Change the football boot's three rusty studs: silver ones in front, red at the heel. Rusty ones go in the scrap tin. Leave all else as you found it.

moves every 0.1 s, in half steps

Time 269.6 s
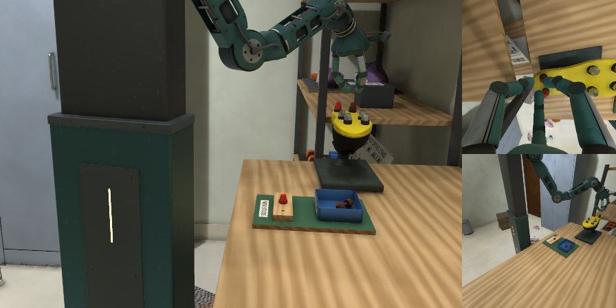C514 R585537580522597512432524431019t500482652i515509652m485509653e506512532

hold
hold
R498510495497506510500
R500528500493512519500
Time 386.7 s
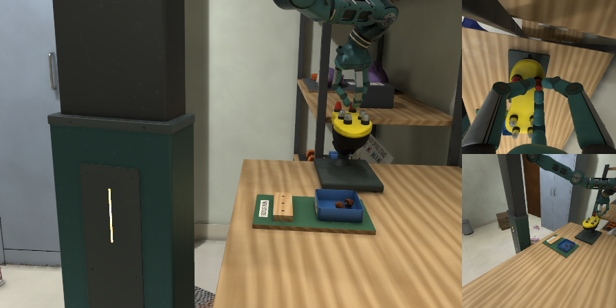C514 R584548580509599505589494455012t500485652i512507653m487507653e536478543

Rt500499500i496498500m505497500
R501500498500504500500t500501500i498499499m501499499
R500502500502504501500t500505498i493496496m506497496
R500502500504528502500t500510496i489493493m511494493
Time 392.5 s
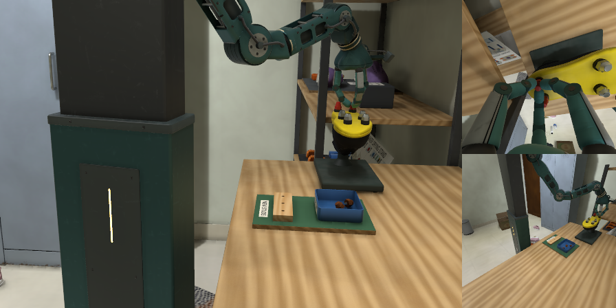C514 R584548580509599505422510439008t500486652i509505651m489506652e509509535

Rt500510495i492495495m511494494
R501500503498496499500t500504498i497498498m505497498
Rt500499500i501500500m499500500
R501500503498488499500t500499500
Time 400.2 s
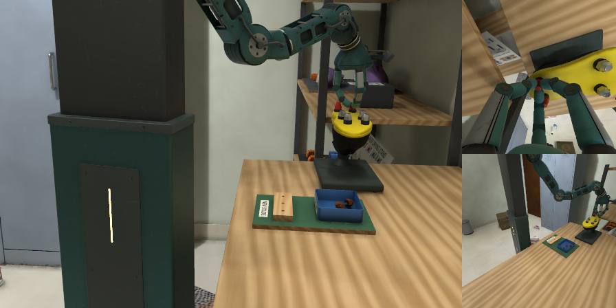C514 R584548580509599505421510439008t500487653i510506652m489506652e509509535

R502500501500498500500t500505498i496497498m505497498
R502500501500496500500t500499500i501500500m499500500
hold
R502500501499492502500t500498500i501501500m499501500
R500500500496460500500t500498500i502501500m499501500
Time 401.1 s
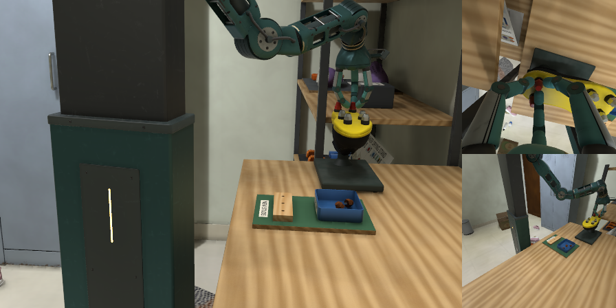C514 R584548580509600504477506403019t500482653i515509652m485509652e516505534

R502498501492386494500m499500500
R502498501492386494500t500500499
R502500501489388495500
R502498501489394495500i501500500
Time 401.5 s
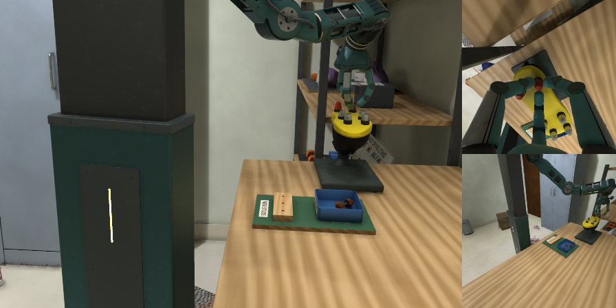C514 R585548580509599505554499416020t500482653i515509652m484509652e528493537

R502498501491400496500
R500500500493422496500
R497500501496458498500
hold
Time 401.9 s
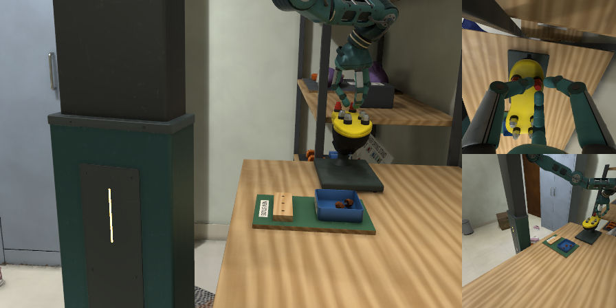C514 R585548580509599505589494456020t500482652i516509652m484509652e536478542

R498500499500498500500
hold
hold
R500500500499502502500t500505500i496498500m504498500
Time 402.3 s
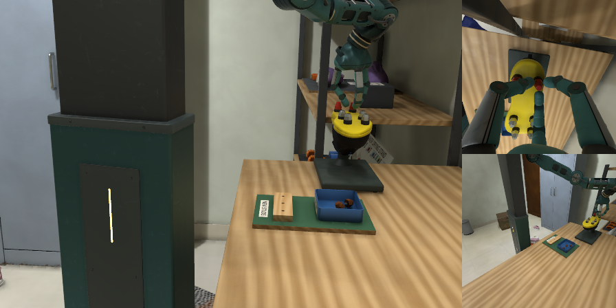C514 R584548580509599505590494456020t500482652i516509652m484509652e536478542

R500500500499504502500
R500500500500504500500t500505500i496497500m504498500
Ri495497500m504498500
R500500500500504500500t500499500m504498500
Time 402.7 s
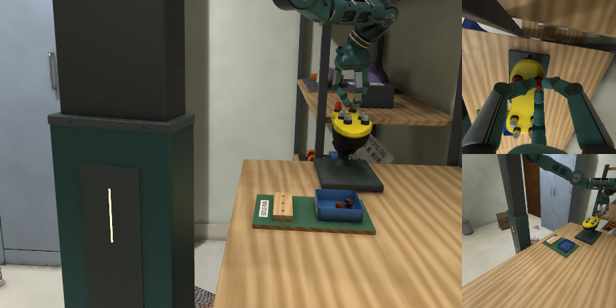C514 R584548580509599505589494455011t500486653i512507653m488507652e536478542

R501502498502510501500t500499500i500500499m502499500
R501502498504542502500t500505498i494497496m505497497
R500502500507578504500t500510496i490494494m509495494
R499502502509602504500t500514494i487492492m512493492
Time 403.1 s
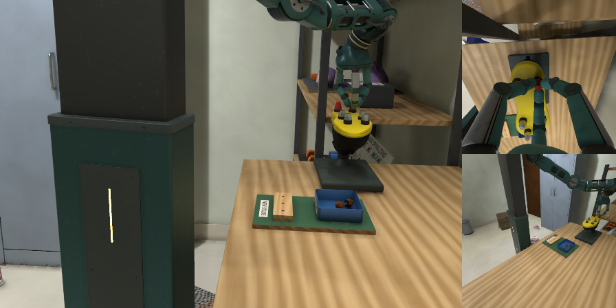C514 R585548580509599504573496432009t500486653i510506652m489506652e532487539

R500500500511610505500
R500500500511612505500t500512494
R500500500511612505500i488492493m511493493
R500500500511612505500i488492493m511493493
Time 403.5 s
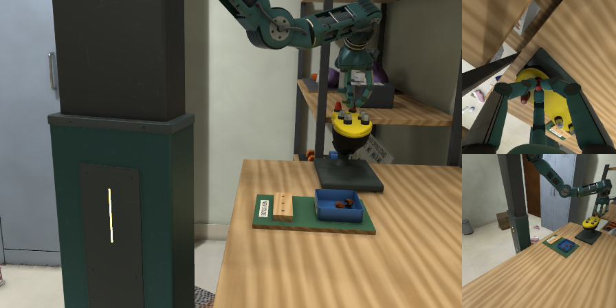C514 R584548580508600504504504400008t500486653i510506652m490506652e520501534

R500500500512612504500
R499500502509612504500i489493494
R501500503509610504500
R501500503508576502500t500511495i491493495m509493495
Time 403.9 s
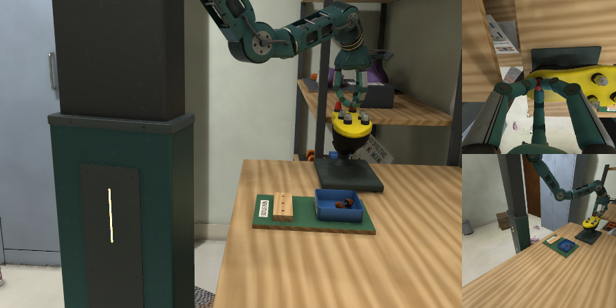C514 R584548580508600504432509427008t500487653i510506652m489506652e511508535

R502500501504534500500t500512494i490493494m510493494
Ri489492493m511492493
Ri489492493m511492493
Rt500510495i491493495m510493494
Rt500504498i496497498m504497498
R502500501500498500500t500499500i501500500m499500500
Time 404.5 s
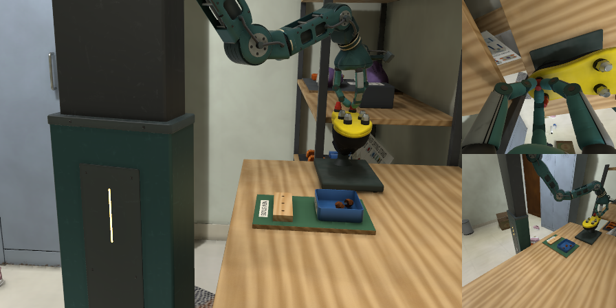C514 R584548580509599505422510439008t500487653i510506652m489506652e510509535

R502500501500496500500t500499500
R502500501500492500500t500498500i502501500m499501500
R500502500496460500500t500498500i502501500m499501500
R500502500490420497500t500497500i503502500m498501500
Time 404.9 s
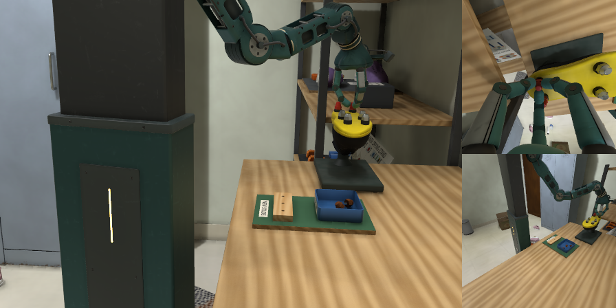C514 R584548580509599505429510430013t500484653i512507652m487507652e510509535

R500500500489394495500
R498502499491388496500i501501500m497502500
R501500498491388496500
R503500499491386496500i501501500m499500500
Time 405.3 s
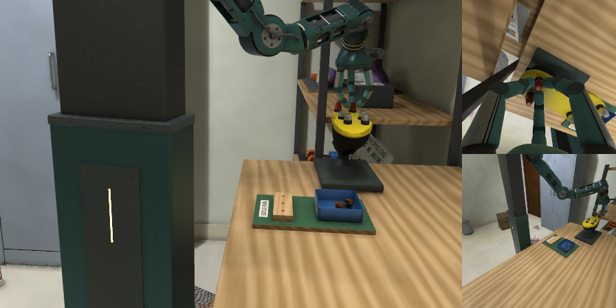C514 R584548580509600504497505400018t500482653i514508652m485509652e519503534

R502500501491386496500
R501500503491388496500
R499498502492394494500
R500498500491400496500
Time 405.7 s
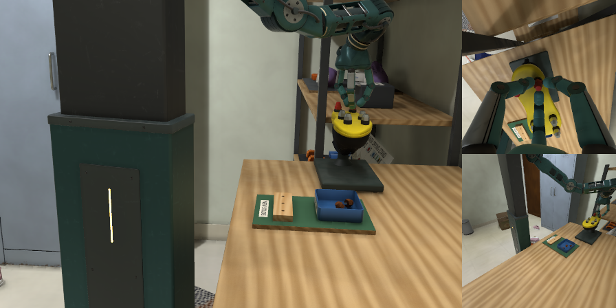C514 R585548580509599505568497427018t500482653i515509652m485509652e531489538

R500498500493422496500
R499498502496458498500
hold
hold
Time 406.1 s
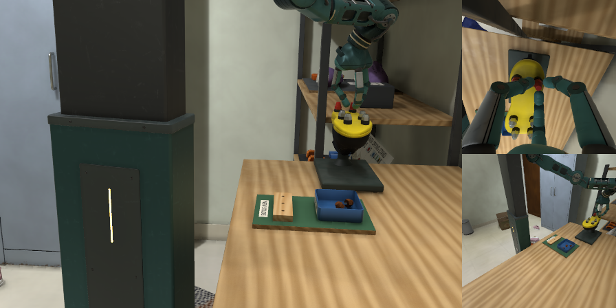C514 R585548580509599505590494456019t500482653i515509652m485509652e536478543

R498500499500500500500
hold
hold
R500500500500502500500t500506499i496498500m504498500
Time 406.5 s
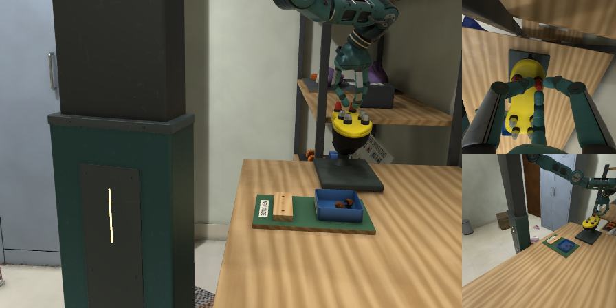C514 R584548580509599505590494456019t500482653i515509652m485509652e536478542

hold
R500500500500504500500t500505500m504498500
R501500498500504500500t500499500i496498500m504498500
R501502498500504500500t500501500i499500500m501500500
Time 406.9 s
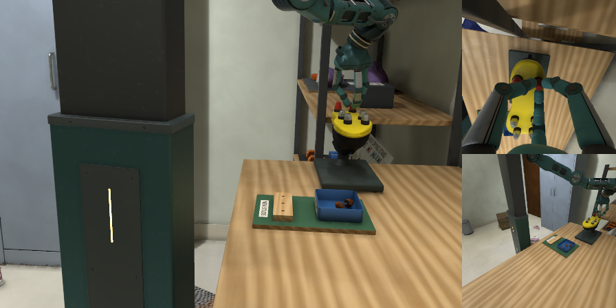C514 R584548580509599505589494454011t500486653i512507653m488507653e535479542

R501502498502510501500t500505497i495497497m505497497
R500502500504542502500t500510495i490494494m509494494
R500502500507578504500t500512494i487492492m513492492
R500500500509600504500m512493493
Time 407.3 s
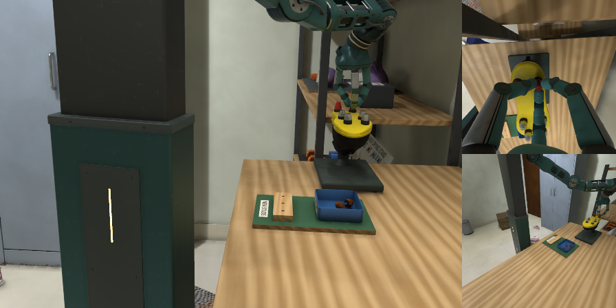C514 R584548580509599505573496432009t500487652i511506652m489506652e531487539

R500502500511608505500
R500502500511612505500i489493493
R500502500511614505500i489493493
R500502500511614505500
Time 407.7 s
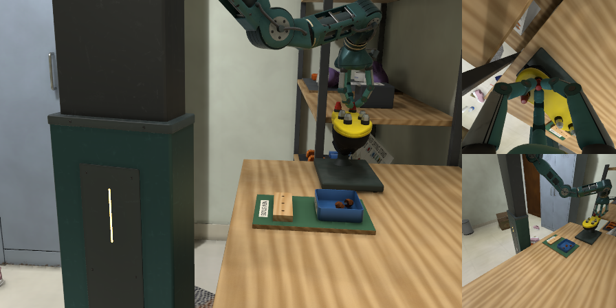C514 R584548580508600504504504400008t500486652i510506651m490506651e520501534

R500502500512612504500
R502502501510612503500t500512494i490493494m510493494
R502502501509610504500i490493494m509493495
R504502502505578503500i490493494m509493495
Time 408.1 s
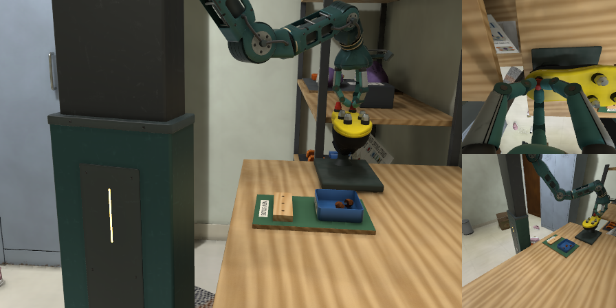C514 R584548580508600505432509427007t500486652i510506651m490506651e511508534

R504502502503536499500i491493494m509493494
Ri491493494m510493494
Ri491493494m510492494
Rt500510495i492494495m509493495
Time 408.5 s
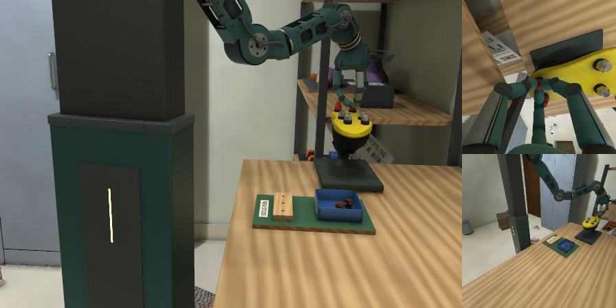C514 R584548580509599505422510439007t500487652i510506651m489506651e510509535

Rt500504498i497497498m504497498
R502502501500496500500t500499500i501500500m499500500
hold
R502502501497494501500t500498500i501501500m499501500
R500502500494462499500t500498500i502501500m499501500
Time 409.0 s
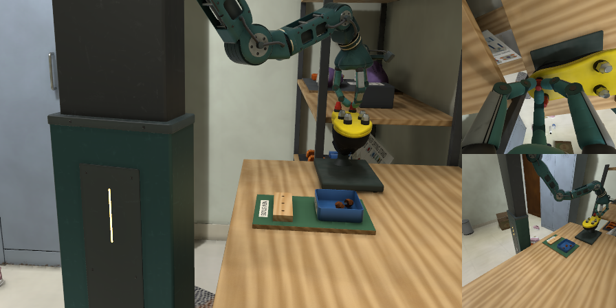C514 R584548580509599505423510437011t500486652i511506651m488507652e510509535

R500502500493422496500t500497500m498501500
R500500500491398496500t500498500i502501500
R501502498491394496500m498501500
R502500501496426496500m498501500
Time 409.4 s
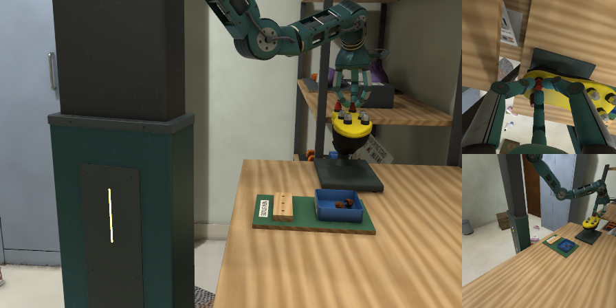C514 R584548580509600504475506403015t500483652i513508651m486508652e516505534

R502498501499466497500i501501500
R500500500500492500500t500499500i501501501m499501501
Ri502501501
hold
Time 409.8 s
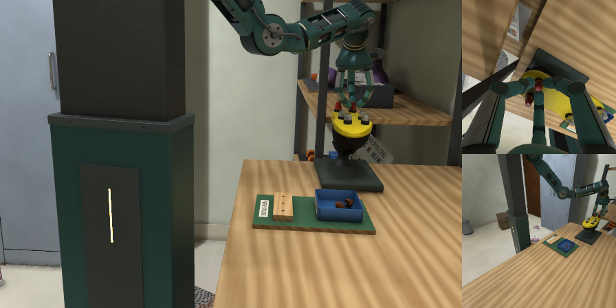C514 R585548580509599505490506401018t500482652i515508652m485509652e518503534

Rt500501500i499500500m501500500
R500500500t500505500i496498500m504498500
R500500500500502500500
R498500499500504500500t500505500i496498500m504498500
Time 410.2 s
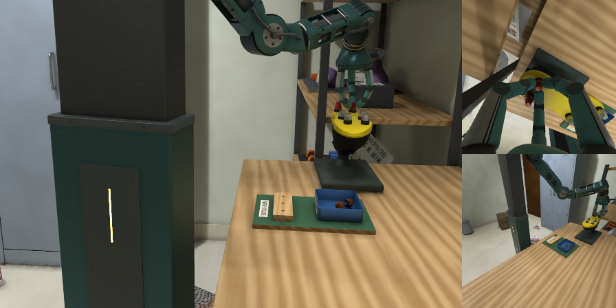C514 R585548580509599505489506401013t500486652i513507652m487508653e518503534

R498500499500504500500t500499500i496498500m500500499
R500502500500504500500t500499500i496498500
R500502500500506500500t500504498i496498498m505497498
R499502502504532502500t500514493i486492490m517490491
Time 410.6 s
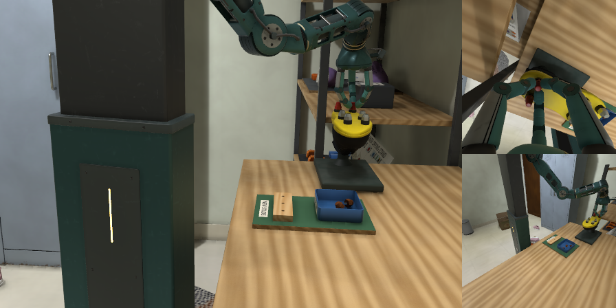C514 R585548580509599505486506401011t500485653i510506653m487508652e517504533

R499502502507566504500t500521489i478487483m525486484
R499502502507578504500t500521488i476486482m526485482
R499502502507572504500t500524486i475486481m527484480
R500502504505562503500t500526483i473484478m530483476
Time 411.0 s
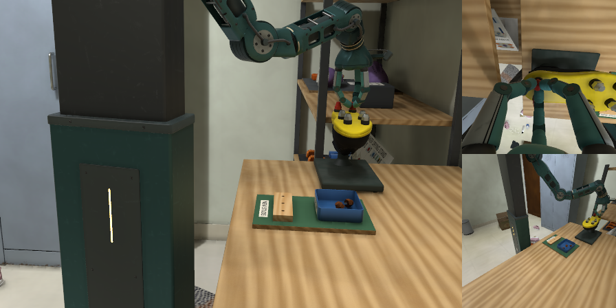C514 R584548579508600505443509418007t500486652i508505651m490506652e512508534

R502502505506558501500t500528482i472484476m531482474
R502502505504542500500i473484477
hold
R503504504500506500500
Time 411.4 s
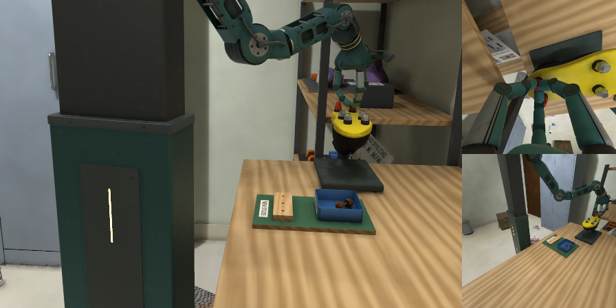C514 R584548579508600505422510438006t500487652i507504650m490506651e510509535

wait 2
R502502505t500517490i483490488m520488486
R502502505501500498500t500503498i497498498m504498498
R502502505501498498500t500499500i501500500m499500500
R503500504498490499500t500499500i501500500m499501500
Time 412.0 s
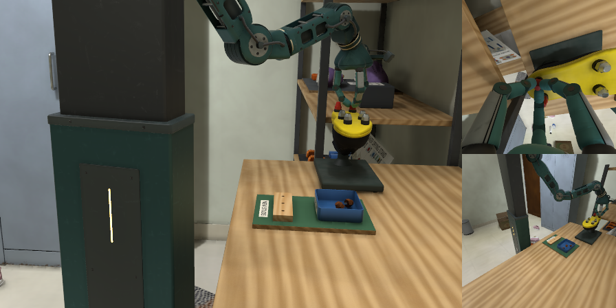C514 R584548580509599505423510438008t500486652i509505651m489506652e510509535

R503502504496460498500t500498500i501500500m498501500
R501502503493428496500t500497500i501501500m498501500
R500502500493410496500i501500499
R500502500493410496500t500499500m498501500
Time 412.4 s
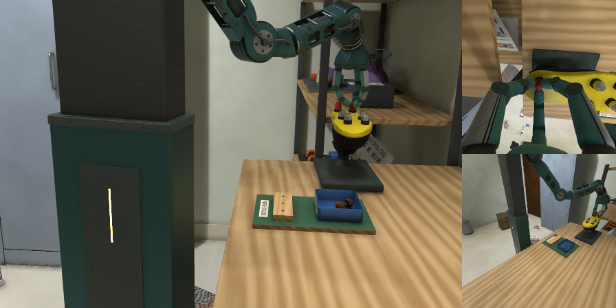C514 R584548580509600504455508411013t500483652i512507652m488507652e514507534

R502500501497442496500m498501500
R502498501499476497500
hold
hold
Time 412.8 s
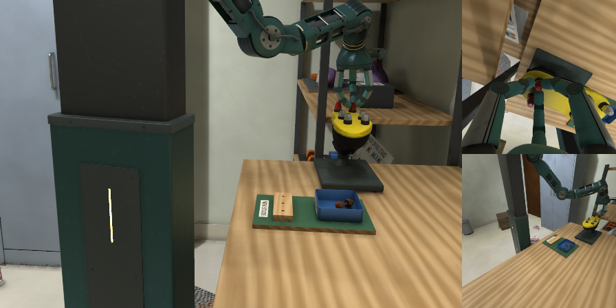C514 R585548580509599505480507402015t500483652i512507651m486508652e517505533

hold
hold
hold
R498502499
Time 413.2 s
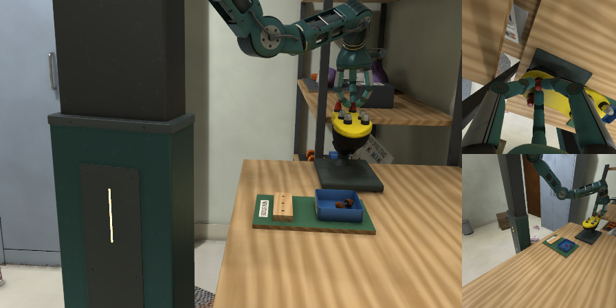C514 R585548580509599505480507402015t500483652i512507651m486508652e517505533

Ri502501501
Ri503502501m499500501
hold
Ri502501501
Rt500505500i498499501m504498500
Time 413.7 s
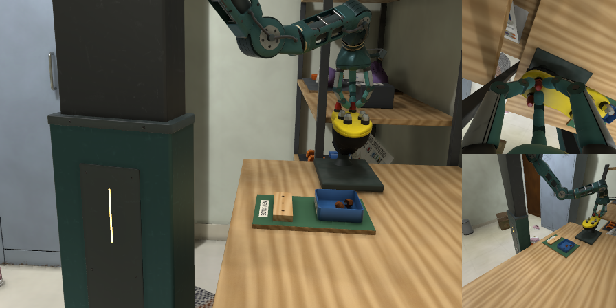C514 R584548580509599505480507402017t500483652i514508652m485509652e516505533

R500500500500502500500
R500500500500504500500i496498500m504497500
R500500500500504500500t500499500i496497500m504497500
R500502500500504500500i496497500m500500499
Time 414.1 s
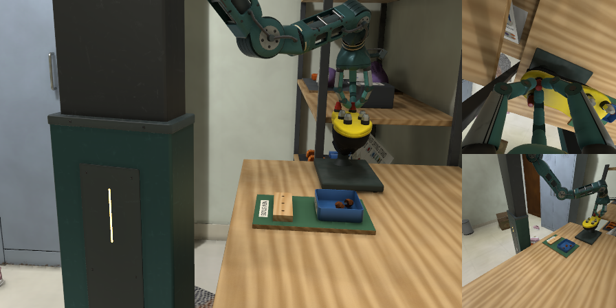C514 R584548580509599505478507403011t500486653i512507653m488507653e516505533

Rt500506497i494497496m507496496
R500502500502516501500t500517492i482489487m519489487
R500502500504542502500t500525486i472484477m529483478
R500500500505558503500t500520489i478487483m524486483
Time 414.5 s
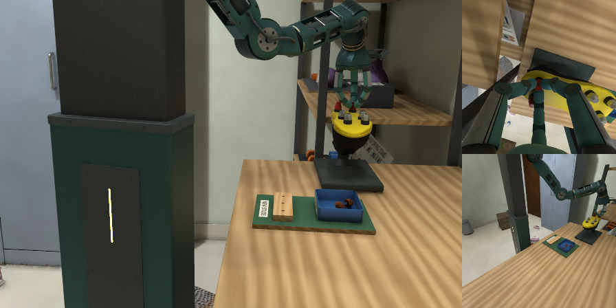C514 R584548580509599505465508407007t500487652i509505651m490506651e514506533

R502502501505562503500t500522487i476486482m525485481
R502502501505562503500t500525484i474485479m528484478
R504502502505560503500t500528482i472484476m530483475
R504502502504548500500
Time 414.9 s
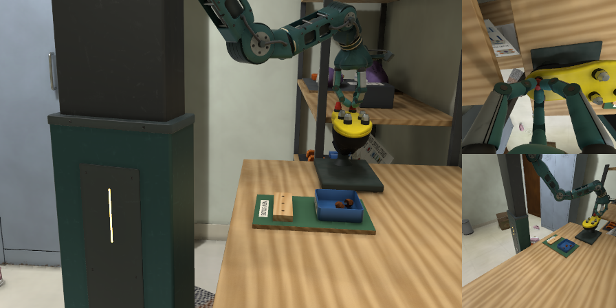C514 R584548580508600505430509429006t500487652i509505651m490506651e511508534

R502502501503526499500
R503502504501510498500i473484478
hold
R504502502500502500500
